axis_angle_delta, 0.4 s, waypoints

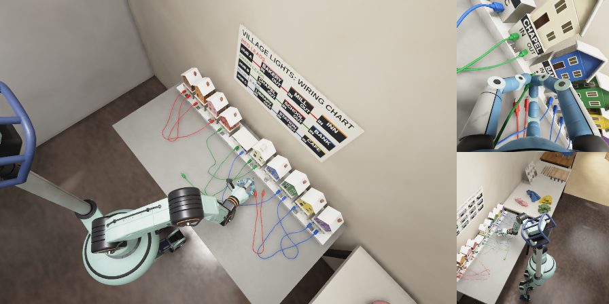R 577 -188 98, 92 13 -37, 30 -85 44, 3, tips 0 -12 144, 4 2 143, -11 8 145. Base. Camera 262 -276 1247, 27 23 -93, 74 -67 5

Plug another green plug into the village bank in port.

position: 3.5 -2.1 -3.2; rotation: -0.17 0.34 -0.93 10.5; gripper: 0.3; thumb: -0.1 2.1 -1.3; index: -0.4 -0.2 -0.2; middle: 2.1 -2.3 -2.1
base: 0.0 0.0 0.0
